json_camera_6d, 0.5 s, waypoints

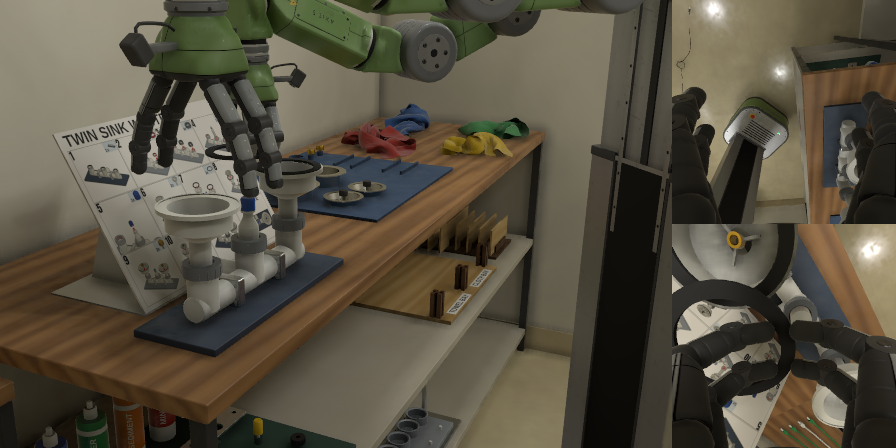R -131 -100 1210, -1 95 31, 48 27 -83, 10, tips 18 -14 130, 18 12 130, -18 13 131, -18 -14 131. L -132 -56 776, -1 95 31, -83 -18 53, 126, tips 18 74 147, 18 -74 147, -18 -74 147, -18 74 147. Base. Camera 492, 0 -95 -31
{"right": {"position": [-0.131, -0.100, 1.210], "rotation": [0.877, -0.142, 0.459, 0.480, 0.272, -0.834], "gripper": 0.010, "thumb": [0.018, -0.014, 0.130], "index": [0.018, 0.012, 0.130], "middle": [-0.018, 0.013, 0.131], "ring": [-0.018, -0.014, 0.131]}, "left": {"position": [-0.132, -0.056, 0.776], "rotation": [-0.564, 0.253, -0.786, -0.826, -0.179, 0.535], "gripper": 0.126, "thumb": [0.018, 0.074, 0.147], "index": [0.018, -0.074, 0.147], "middle": [-0.018, -0.074, 0.147], "ring": [-0.018, 0.074, 0.147]}, "base": [0.000, 0.000, 0.000]}

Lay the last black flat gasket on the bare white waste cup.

{"right": {"position": [-0.130, -0.101, 1.213], "rotation": [0.877, -0.142, 0.459, 0.480, 0.270, -0.835], "gripper": 0.000, "thumb": [0.018, -0.011, 0.129], "index": [0.018, 0.008, 0.128], "middle": [-0.018, 0.009, 0.129], "ring": [-0.018, -0.006, 0.126]}, "left": {"position": [-0.131, -0.058, 0.778], "rotation": [-0.564, 0.252, -0.786, -0.826, -0.177, 0.536], "gripper": 0.126, "thumb": [0.018, 0.074, 0.147], "index": [0.018, -0.074, 0.147], "middle": [-0.018, -0.074, 0.147], "ring": [-0.018, 0.074, 0.147]}, "base": [0.016, 0.027, 0.000]}
